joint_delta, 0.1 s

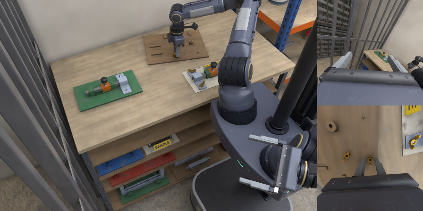R joints -40 -53 -86 103 -70 73 -21, 104 -601 43, 1 0 -100, 22 97 0, 30. L joints 35 -29 -9 149 72 76 65, 284 163 312, 69 -72 -7, -68 -68 29, 110. Torso joints 525. Base. Camera 635 415 1003, -24 -59 -77, -90 42 -4

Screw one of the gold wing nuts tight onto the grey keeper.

R498498497501497498502499 B500500500
